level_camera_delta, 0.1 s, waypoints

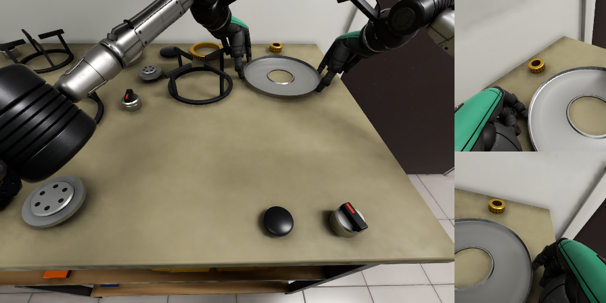R 232 267 461, -32 94 9, 30 1 96, 42, tips 9 8 124, 12 86 125, 6 44 74, -10 40 66, -22 39 59. L 53 267 515, 32 94 -10, -28 -1 -96, 41, tips 10 -9 124, 13 -86 125, 6 -44 74, -10 -40 66, -21 -39 60. Base. Camera 282, 1 77 63, 100 -1 0

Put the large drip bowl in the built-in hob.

R494504502502498501498t506501501i502498501m500500499r500500499l500500499 L508507498500501499497t511498501i505504501m500500500r500500500l500501501 B500500500
